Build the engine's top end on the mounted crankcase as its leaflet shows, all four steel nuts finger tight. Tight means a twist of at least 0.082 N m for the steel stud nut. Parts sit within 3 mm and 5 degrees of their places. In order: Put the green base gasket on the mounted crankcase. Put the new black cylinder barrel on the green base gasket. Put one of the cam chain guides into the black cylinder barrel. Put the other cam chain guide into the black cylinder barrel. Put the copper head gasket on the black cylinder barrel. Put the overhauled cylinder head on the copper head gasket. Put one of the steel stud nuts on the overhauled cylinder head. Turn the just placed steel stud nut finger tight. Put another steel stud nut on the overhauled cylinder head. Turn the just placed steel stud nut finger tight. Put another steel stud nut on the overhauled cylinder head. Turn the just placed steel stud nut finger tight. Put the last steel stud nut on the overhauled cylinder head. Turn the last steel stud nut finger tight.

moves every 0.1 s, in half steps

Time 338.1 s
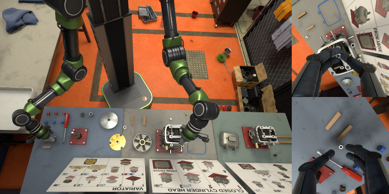C566 R372757299500600500426500567025t500478645i512520647m488520647e413697378 L557706289501600500438500421000t500508645i512492646m488493646e545671385

L499500507499612502500
L499500507500612503500
L501498506500606503500
L499496504502574501500
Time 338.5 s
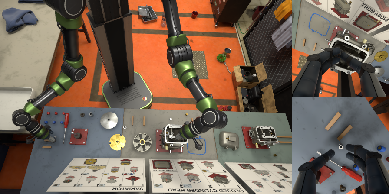C566 R371757299500600500426500567025t500478645i512520647m488520647e412697378 L556706289500600500405500468000t500508645i512492646m488493646e549661378

L499494504502538501500
hold
L502496504
hold
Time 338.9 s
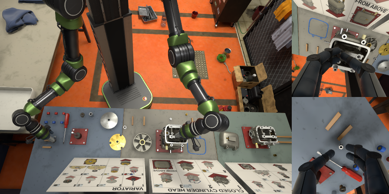C566 R371757299500600500426500567025t500478645i512520647m488520647e412697378 L556706289500600500401500484000t500509645i512492646m488493646e550657375

L502498504
hold
hold
L499496502500464500500
L497496500498426499500
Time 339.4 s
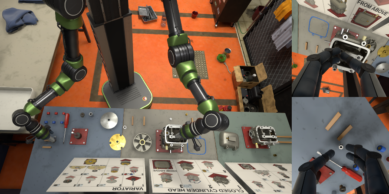C566 R371757299500600500426500567025t500478645i512520647m488520647e412697378 L556706289500600501404500474000t500509645i512492646m488493646e550657376

L496496499498398499500
L496494499497390500500
L498494499497390500500
L500496500499388502500
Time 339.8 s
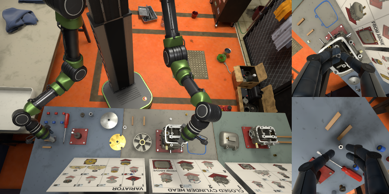C566 R371757299500600500426500567025t500478645i512520647m488520647e412697378 L556705289500600501439501421000t500508645i512492646m488493646e546668383

L503498500499388502500
L503498500497394500500
L502498501498426499500
L500498503498462499500
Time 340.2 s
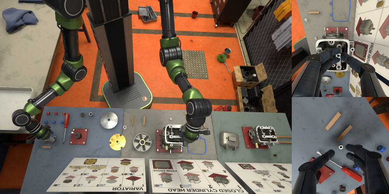C566 R371757299500600500426500567025t500478645i512520647m488520647e412697378 L556705288500600500490500400000t500508645i512492646m488493646e541673387

L500498503
hold
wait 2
L502502504
L501506506
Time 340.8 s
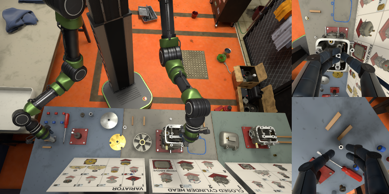C566 R371757299500600500426500567025t500478645i512520647m488520647e412697378 L556705288500600500493500400000t500508645i512492646m488493646e541674387

L501510506
L500510503
L500508503
hold
